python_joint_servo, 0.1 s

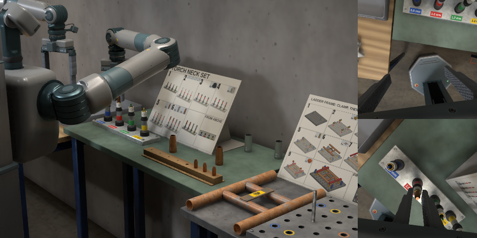R joints 105 15 -91 90 -76 92 -124, 597 2 139, 0 0 -100, 34 -94 0, 21. L joints 135 34 -99 128 129 -82 88, 384 121 241, 0 0 -100, 0 -100 0, 128. Torso joints 603. Base. Camera -1234 -1517 757, 80 53 -29, 55 -83 -1
right.servo_j([1.835, 0.257, -1.595, 1.579, -1.322, 1.609, -2.167])
right.gripper.move(0.021)
left.servo_j([2.349, 0.600, -1.731, 2.227, 2.255, -1.437, 1.527])
left.gripper.move(0.128)
torso.move(0.603)
base.move(0.000, 0.000, 0.000)

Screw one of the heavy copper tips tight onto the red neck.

right.servo_j([1.834, 0.255, -1.595, 1.578, -1.321, 1.610, -2.171])
right.gripper.move(0.000)
